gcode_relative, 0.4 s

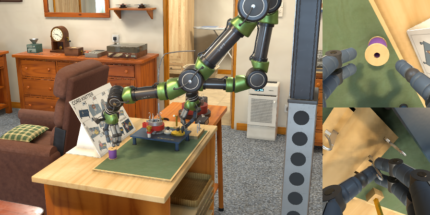R 467 -167 66, 27 10 -96, 64 72 26, 0, tips 0 -6 144, 12 6 146, -12 4 146. L 700 248 94, -3 2 -100, 82 -57 -3, 52, tips 0 35 146, 12 -34 147, -12 -34 147. Base. Camera -162 1936 795, 33 -90 -28, -94 -34 -1

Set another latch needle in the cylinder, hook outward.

T1 G91 G1 X-0.1 Y0.4 Z11.6 A0.0 B0.0 C0.0 S0.5
T2 G91 G1 X0.0 Y0.0 Z0.0 A0.0 B0.0 C0.0 S52.0
